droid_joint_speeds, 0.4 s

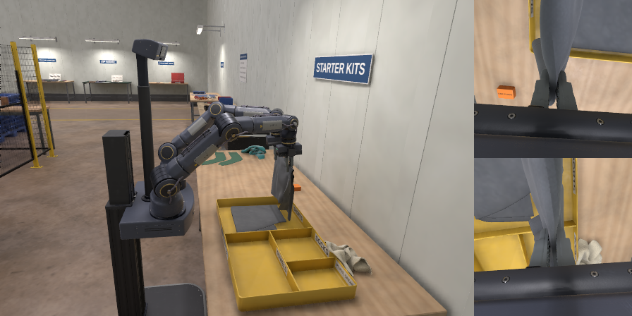R joints -15 50 7 48 -26 85 -68, 627 -102 1130, 9 -1 -100, 100 -1 9, 8. L joints -16 51 8 47 -27 85 -68, 626 86 1130, 9 0 -100, -100 1 -9, 8. Torso joints 581. Base. Camera 165 -1358 1594, 16 94 -30, 99 -16 2

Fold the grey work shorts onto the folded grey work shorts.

[0.04, 0.03, -0.02, 0.15, -0.06, -0.36, 0.02, 0.96, 0.04, 0.05, -0.03, 0.12, -0.06, -0.33, 0.04, 0.95, 0.000, 0.000, 0.000, 0.000]
